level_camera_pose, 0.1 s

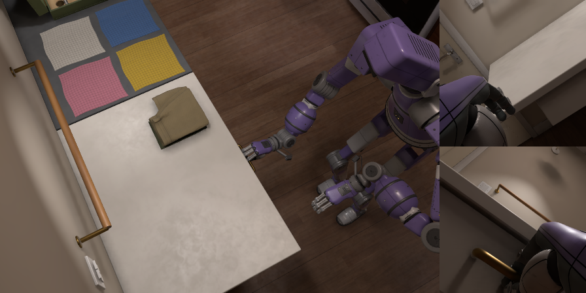R 95 1706 752, -79 46 -41, -40 -89 -21, 0, tips 13 40 123, 20 48 124, 4 50 124, -13 52 122. L 384 1560 529, -26 96 -9, 85 28 44, 74, tips 15 -3 125, 21 -91 125, 4 -91 125, -13 -92 121. Base. Camera 2415, 0 90 44, 100 0 0
R524927438421546459460411479000t500500500i500500500m500500500r500500500 L596890382474596491585528544074t500500500i500500500m500500500r500500500 B500500500

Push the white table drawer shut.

R525925439421545459460411479087t501452501i501551502m500551502r499549501 L596890382474596491585528544073
